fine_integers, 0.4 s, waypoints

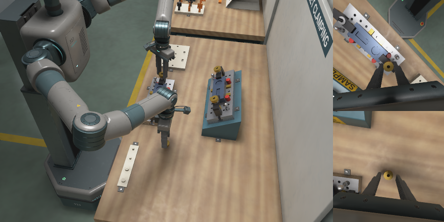R 582 -264 890, 0 0 -100, 0 -100 0, 53. L 496 109 956, 0 0 -100, -80 60 0, 35. Base. Camera 720 -1077 1936, -11 68 -72, 98 17 1
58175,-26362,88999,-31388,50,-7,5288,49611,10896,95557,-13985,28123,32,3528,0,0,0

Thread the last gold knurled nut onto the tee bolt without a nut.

58175,-26362,86999,-31370,49,-32,1288,49639,10847,95397,-13866,28191,30,2527,10,0,-2
